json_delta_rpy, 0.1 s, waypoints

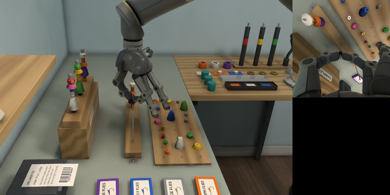R 651 51 106, 0 0 -100, -94 33 0, 4, tips 0 -17 158, 30 111 167, 0 11 160, -30 110 168. Camera 370 827 538, 26 -85 -45, -95 -30 2

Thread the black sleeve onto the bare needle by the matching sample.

{"arm": {"position": {"x": 0.1, "y": -0.7, "z": -19.2}, "rotation": {"roll": 0.0, "pitch": -0.1, "yaw": 0.0}, "grip": 0.00, "thumb": {"thumb_x": 0.0, "thumb_y": 1.3, "thumb_z": -1.0}, "index": {"index_x": 0.0, "index_y": -0.4, "index_z": 0.2}, "middle": {"middle_x": 0.0, "middle_y": -1.9, "middle_z": -1.7}, "ring": {"ring_x": 0.0, "ring_y": 1.5, "ring_z": -0.6}}}
